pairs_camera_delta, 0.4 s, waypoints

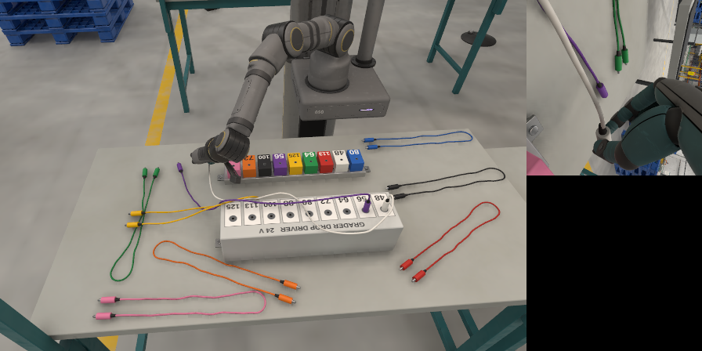R -153 -47 978, 11 1 99, -99 6 11, 3, tips 13 29 104, 13 51 104, 6 38 53. Base. Camera 748, -1 -69 -72

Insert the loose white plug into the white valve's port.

position x=+69 y=-56 z=-55 rotation rx=-15.2 ry=+6.3 rz=+11.7 grip=-3 thumb thumb_x=+0 thumb_y=+11 thumb_z=-3 index index_x=+1 index_y=-11 index_z=-4 middle middle_x=+0 middle_y=+0 middle_z=+0
